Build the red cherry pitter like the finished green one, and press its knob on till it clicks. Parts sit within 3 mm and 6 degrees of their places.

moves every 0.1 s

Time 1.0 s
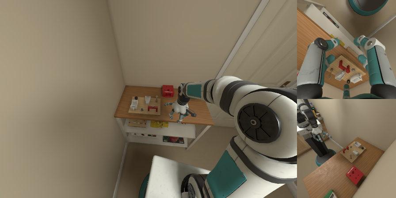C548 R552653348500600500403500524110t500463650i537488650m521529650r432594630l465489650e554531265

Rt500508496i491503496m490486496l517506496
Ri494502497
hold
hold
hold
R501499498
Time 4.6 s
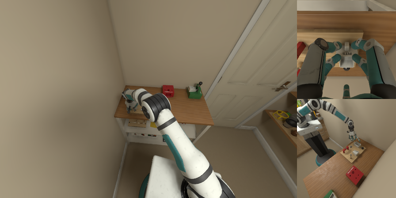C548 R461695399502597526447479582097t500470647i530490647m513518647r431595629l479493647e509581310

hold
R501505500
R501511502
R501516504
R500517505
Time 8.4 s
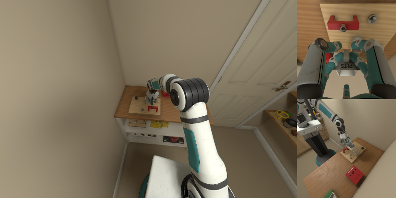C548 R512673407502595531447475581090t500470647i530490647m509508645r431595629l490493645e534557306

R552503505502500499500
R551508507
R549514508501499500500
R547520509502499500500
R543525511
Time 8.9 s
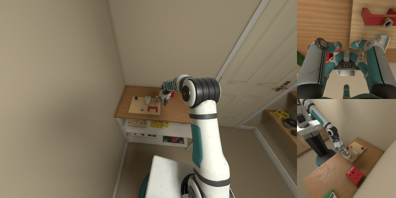C548 R538681412502594533446473580090t500470647i530490647m509508645r431595629l490493645e546559309

R539530512502500499500
R534534515
R529537516502500500500
R522538516
R515535516502500500500
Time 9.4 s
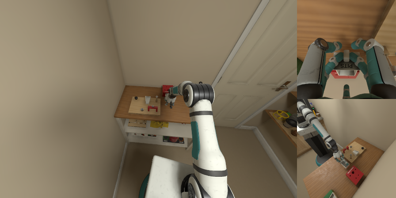C548 R554701422502594535446471579090t500470647i530490647m509508645r431595629l490493645e553574320

R509527514
R504519510
R502509504
R501502500
hold
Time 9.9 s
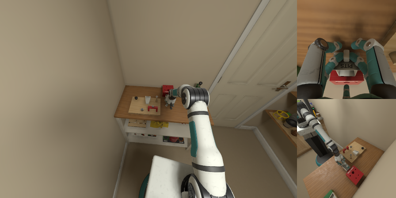C548 R555709426502593536446470579090t500470647i530490647m509508645r431595629l490493645e554584325

hold
R500501503500501499500
R501503507500501498500
R501503510
R501500514
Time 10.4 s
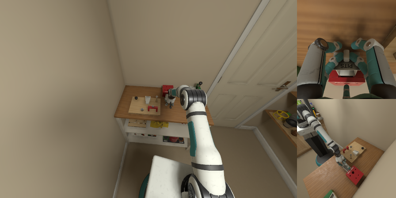C548 R555710430504593536446472579090t500470647i530490647m509508645r431595629l490493645e554587326

R501499518
R502499523
R503499526
R503499528
R503499526
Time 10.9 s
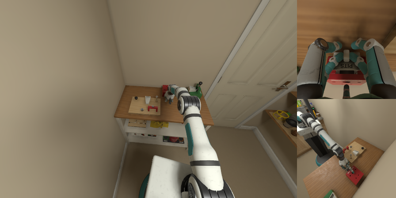C548 R556710444504593536446472579090t500470647i530490647m509508645r431595629l490493645e554602330

R502500522
R502499517
R502499511
R501499507
R501499503
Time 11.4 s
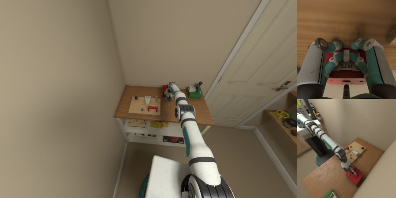C548 R556711452504593536446472579090t500470647i530490647m510507644r431595629l490493645e554622331

R501498500
hold
hold
R501498499m506508500l491497500
hold
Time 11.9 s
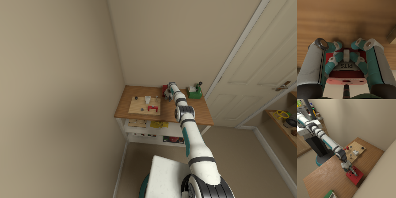C548 R557711452504593536446472579092t500470647i530490647m511509644r431595629l488492644e554624331

Rm505508500
Rm504508501l491498501
Rm500504502l497501501
Rm497504503l500502501
Rm494501503l504504501
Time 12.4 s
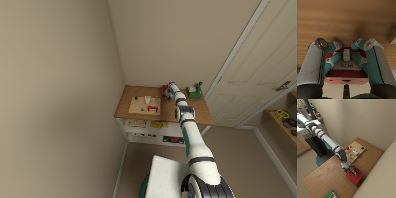C548 R557711452504593536446472579097t500470647i530490647m516516646r431595629l480490646e554624331

Rm492499502l506505501
Rm491497500l507506500
Rm491497497l505505499
R501498499500501500500m493499496l502503498
Rm500505499l495499499
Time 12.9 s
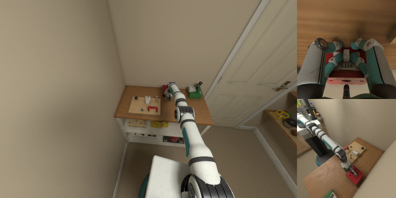C548 R556711452504593536446472579091t500470647i530490647m509510645r431595629l487494646e554625331

R501498498
R501498498
R500497498t500501499i498501499m502505502r514481515l487497502
R500492496r519474517
R500485494t500501500r519473515
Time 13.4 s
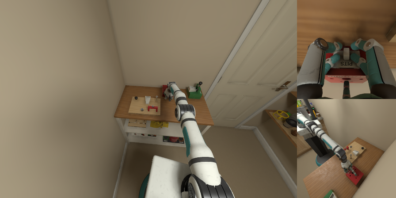C548 R556709452504593537446471579083t500470646i528491646m512513645r440582640l477490646e554621331

R500478489r517477509
R498473484r513482504
R493470479498499500500m500501501r509487502
R487471473496497500500r507490501
R479474467495496500500r507491500
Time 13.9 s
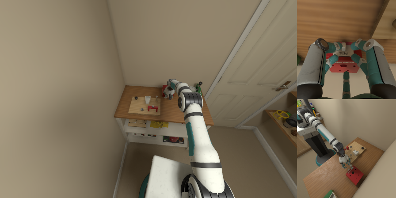C548 R552695441503594534444474579064t500471647i528491646m512516647r458557647l472491646e553594328

R473477464494496500500r507490500
R468479463493496500500r507491500
R464481464493495500500r507490500
R461483467494495500500r507490500
R460485469494496500500r507490500
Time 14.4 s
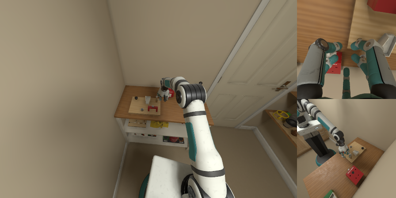C548 R533685422501597524437482576053t500471647i528491646m512516647r468543646l472491646e545574320

R457487471494496500500r507490500
R455489474494495500500r507490500
R454493476494495500500r507490500
R453496479494496501500r507491500
R451501482494496501500r507491500
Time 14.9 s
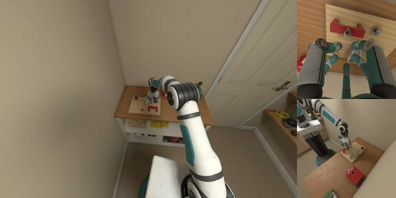C548 R507681409500599513431491572041t500471647i528491646m512516647r478530647l472491646e534569315

R451506485494495500500m505507500r505493500
R453516488494495500500
R458524492494496500500m505507500
R469532495495496500500r501499500
R480535497496496501500
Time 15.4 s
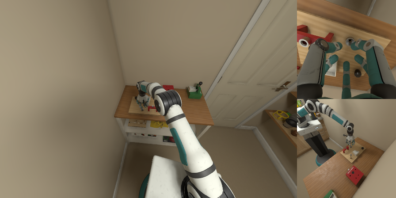C548 R486694404501600502425499566043t500471647i528491646m517524647r482524647l472491646e523583318

R490531499497498501500
R496523499
R499512498
hold
hold
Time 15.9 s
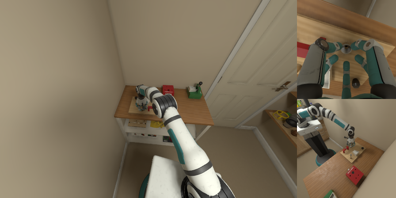C548 R483703404500600500425500566043t500471647i528491646m517524647r483524647l472491646e520593321

hold
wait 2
R501504499500499500500
R502509499
R502512499
R501512499
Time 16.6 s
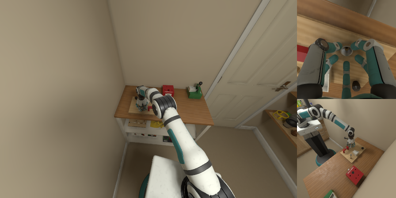C548 R484707404500600500424500565043t500471647i528491646m517524647r483524647l472491646e520595322

R501511498
R500506498
R500502498
hold
R501499499
hold
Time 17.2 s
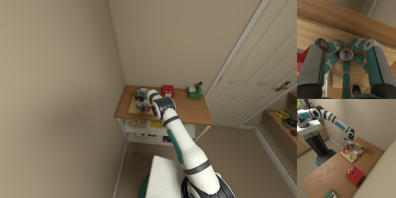C548 R483710404500600500424500565043t500471647i528491646m518524647r483524647l472491646e520598322

Rt500502500i499500500m499498500r501499500l501501500
Rt500505500i496501500m497496500r503496500l504502500
Rt500505500
Rt500505500i496501500m496496500r503496500l505501500
Rt500505500i496501500m496495500r503496500l505501500
Rt500505500i496501500r503496500l505501500
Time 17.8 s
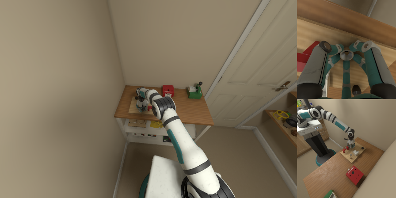C548 R483710404500600500424500565031t500477647i523492646m514520647r486519647l478493647e520598322

Rt500506500i496501500m496495499r503496500l505502500
Rt500500499i501500500m499498499r500500499l502501500
Rt500507496i492503496m494491495r506492495l508503496
Rt500513493i484505491m489484490r511484490l516505491
R501498498t500518490i478507487m485480485r514480486l522507486
R501491498t500517491m485480486l521507487
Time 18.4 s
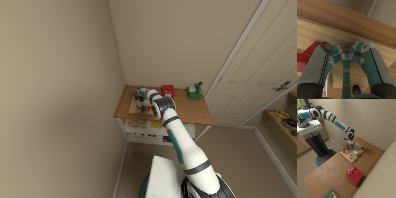C548 R484710404500600500424500565027t500479647i521493646m513518647r487518646l481493646e520598322

R501482499r513481487
R501471499
R501464498
R501460499
R501462498
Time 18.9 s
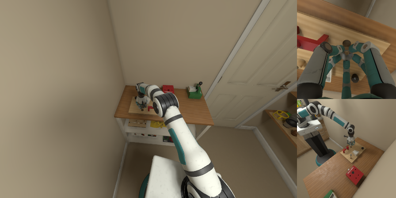C548 R484695404500600500424500565026t500480646i521493646m513518646r487517646l481493646e521588319

R500469499
R500478499
R501488499
hold
hold
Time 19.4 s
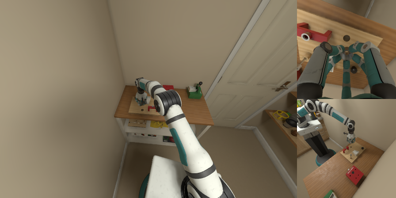C548 R484686404500600500424500565026t500480646i521493646m513518646r487517646l481493646e522583318

hold
B502500500
B508500500
B517500500
B525500500
R501500501 B533500500
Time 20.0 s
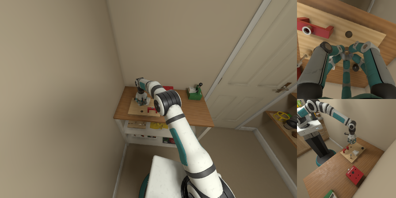C548 R484686405500600500424500565026t500480646i521493646m513518646r487517646l481493646e522583319

B539501500
B542501499
B544500499
B545500500
B544500500
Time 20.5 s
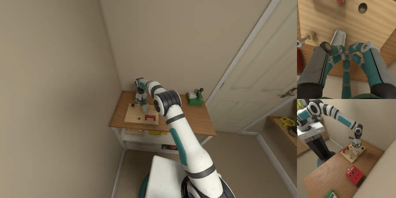C548 R484686404500600500424500565026t500480646i521493646m513518646r487517646l481493646e522583318

Ri479506488m487481487l520508487 B541501500
B537501500
B531500500
B523500499
B514500499
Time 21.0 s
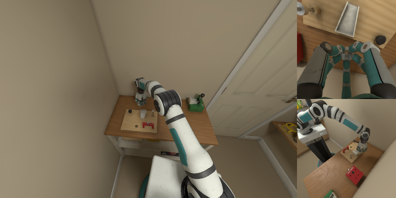C548 R483686403500600500424500565026t500480646i521493646m513518646r487517646l481494646e522582316

B506500500
hold
hold
hold
hold
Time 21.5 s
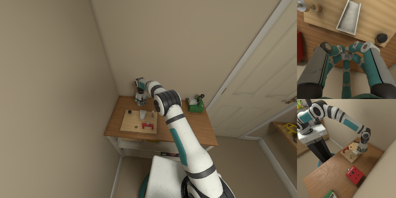C548 R484686404500600500424500565026t500480646i521493646m513518646r487517646l481494646e522583318

hold
hold
hold
R510499500
R521499503
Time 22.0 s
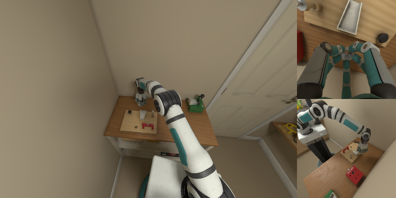C548 R485686404500600500424500565026t500480646i521493646m513518646r487517646l481494646e523582318

R534498506
R543497508
R550496510500499500500
R553496511
R554497511
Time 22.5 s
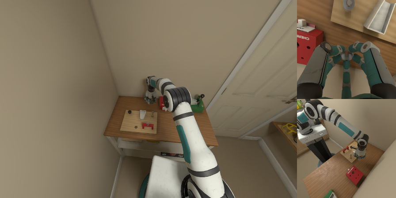C548 R508685410500600500423500564026t500480646i521493646m513518646r487517646l481494646e533579320

R554498510
R555499510
R554501510500499500500
R550505510
R543508509
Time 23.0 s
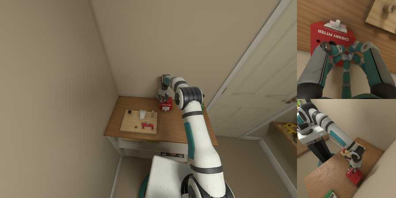C548 R537686417499600500423500564026t500480646i521493646m513518646r487517646l481494646e547582324

R530513505
R517514502501500499500
R507509500
hold
hold
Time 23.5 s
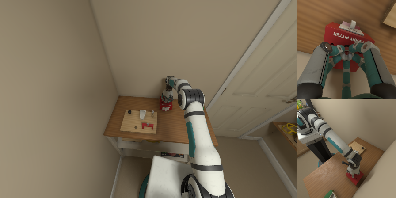C548 R546692419500600500423500564026t500480646i521493646m513518646r487517646l481494646e550586326

hold
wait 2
R501501499
R501503499500499500500
R501504499
R501504498
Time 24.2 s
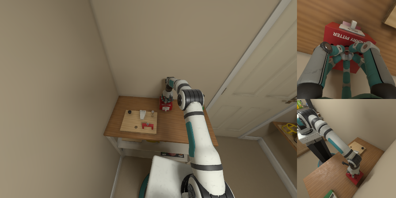C548 R546694419500600500422500563026t500480646i521493646m513518646r487517646l481494646e550587326

R501504498
R501504498
R501504499
R501504499
R501503499
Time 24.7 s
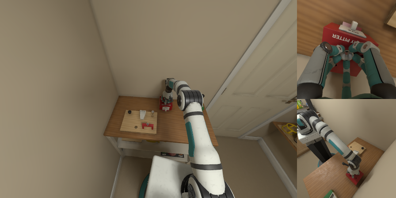C548 R546697419500600500422500563026t500480646i521493646m513518646r487517646l481494646e550589327

hold
R500499498
hold
Rt501514492i482506490m488484489r511485490l518506489
Rt500506497i492503496m495493496r505493496l508503496
Rt500499500i500500501m500500501r500500501l499500500
Ri501500500m501500500r499500500
Ri501500500m501501500r500501500
Rt500500499i501500499r500501499l500500499
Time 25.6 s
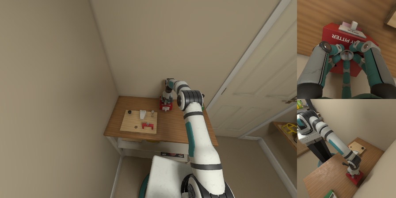C548 R546697419500600500422500563030t500477647i523493646m514519647r486519647l479493646e550589327

Rt500498499i502499499m501502499r499502499l499500499
Rt500493500i506498500m504505500r496505500l494498500
Rt500492500i507498500m504506500r496505500l492498500
Rt500495500i505498500r497503500l494498500
R501494499t500498500i502499500m502504500l497499500
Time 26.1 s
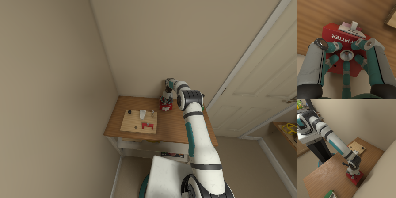C548 R546697419500600500422500563043t500470646i529490646m518524646r483524646l472491646e550589327

R501485499t500497500i504499501m504506500r497503500l496499501
R497479500500501501500t500493500i507498501m504506500r496506500l493498501
R488478503501502501500t500490500i510497500m505507500r494508500l490497500
R475482506503503500500t500489500i511496500m506508500r493510500l489496500
R463486508505505500500t500489500i512496500m506509500r493510500l488496500
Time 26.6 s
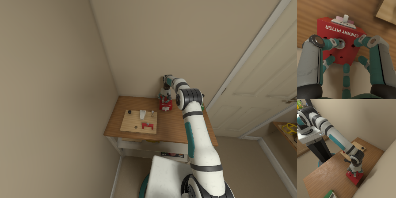C548 R538687421500600503425498566065t500459646i540487646m524533646r476532646l462487646e548585325

R454489506506506500500t500489500i512496500m507509500r493510500l488496500
R451493502506506501500t500491500i509497500m506508500r494508500l490497500
R450496496505506501500i505499500m504505500l494498500
R451498489505506501500
R453499482506506501500
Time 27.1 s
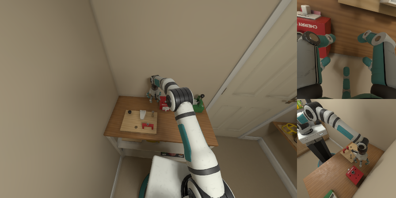C548 R511685420500599513433490574087t500449646i549484646m530542646r470542646l451484647e536582322

R456501474506506501500
R460503468506506500500
R464504463506506500500
R469505458506505501500
R475507455505505501500
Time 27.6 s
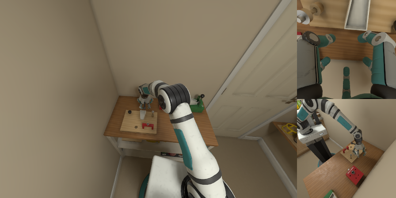C548 R491688401501597525442481579087t500448646i549484646m531542646r469542646l451484647e525568311

R481509454505506501500
R487512457505506501500
R492513465503504501500
R496514478501502500500
R499511489
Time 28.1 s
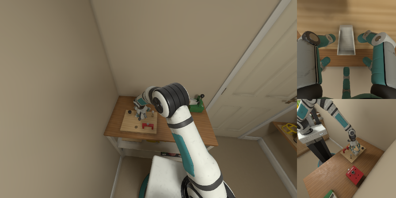C548 R485695384502595531448475582087t500448646i549484646m531542646r469542646l451484647e520562303

R501505495500500500500
hold
hold
hold
R501507502
R501515504
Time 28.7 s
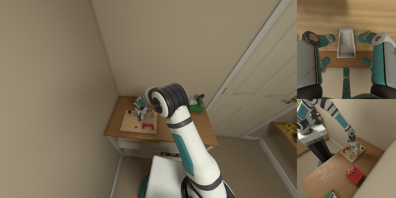C548 R485697384502595531448475582087t500448646i549484646m531542646r469542646l451484647e519563304

R501519505
R501518505
R501514504
R502510502
R501504501
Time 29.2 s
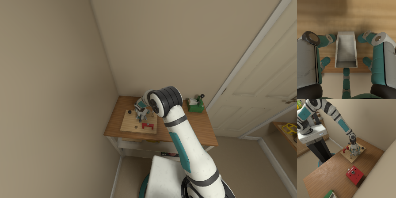C548 R486706387502595530448475582087t500448646i549484646m531542646r469542646l451484647e518570308

hold
hold
R501499498
Rt500501500i498500500m499499500r501499500l502501500
Rt500505500i495501500m497496500r503496500l505502500
hold
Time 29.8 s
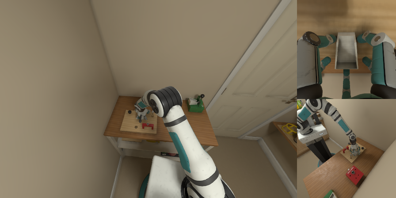C548 R486707387502595531448475582083t500451646i547485646m529540646r471540646l453485647e518570309

Rt500505500i495501500m497496500r503496500l505502500
Rt500505500i495502500m497496500r503496500l505502500
Rt500505500i495502500m497496500l505502500
Rt500505500i495502500m497496500r503496500l505501500
Rt500499500i500499500m497496500r503496500l505501500
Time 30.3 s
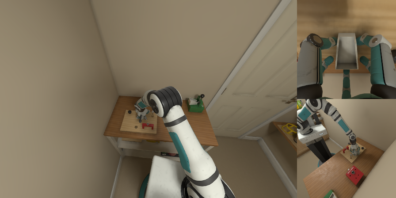C548 R486707387502595530448475582070t500457647i542487647m525535646r475535646l460487647e518570309

Rm497496500l505501500
Ri501499500m497496500r503496500l505502500
Rm497496500l505502500
Rm497496500r500501500l505502500
Rm497496500r500501500l505502500
Ri499500500m500499500r501500500l501500500
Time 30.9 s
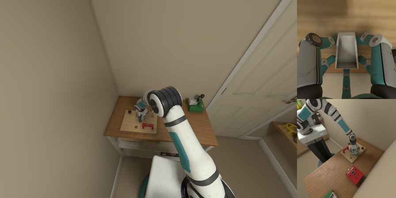C548 R486707387502595531448475582065t500454647i544486647m521529647r476533647l467489647e518570309

Rt500506499i492502498m496494498r505493498l507502497
Rt500511497i485505496m492488495r509487495l514505494
R501497499t500514496i480506494m488484492r512483493l519506492
R500487499
R501476499i483503495m488487493r510486494l516508493
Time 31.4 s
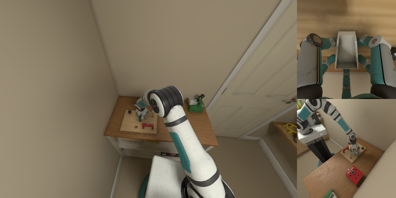C548 R486704387502595531448475582059t500457646i541489646m522526646r479529646l470488646e518569308

R503469503i483502495r509487494
R506466511m487488493l515509493
R513467522i482501495l515510493
R520470532
R526476537500499500500
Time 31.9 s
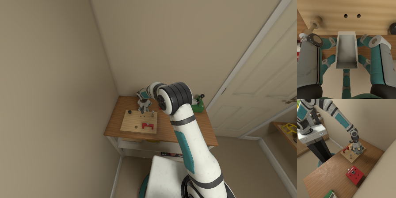C548 R492687399502595530448475581059t500458646i540489646m521527646r479529646l469488646e524563307

R531482538
R535487538i482499495r510488495l515510493
R537490536
R539492533
R542494531
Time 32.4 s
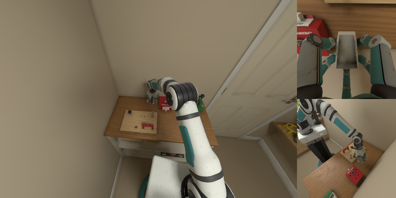C548 R511682419502595530447475581059t500458646i540489646m522527646r479529646l469488646e533569314

R544496528501499500500i482499494m486489493l515511493
R545499525
R547501523
R548503519i482498495r510487494l514511493
R545506514
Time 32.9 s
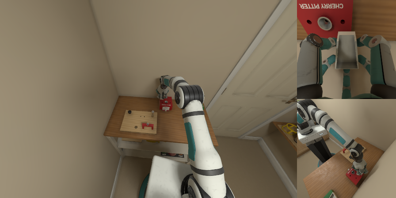C548 R536683432501595530446475581059t500458646i540489646m521527646r479529646l469489646e544577321

R539509510
R528512506i481497495m485489493
R517513502
R507508499
hold
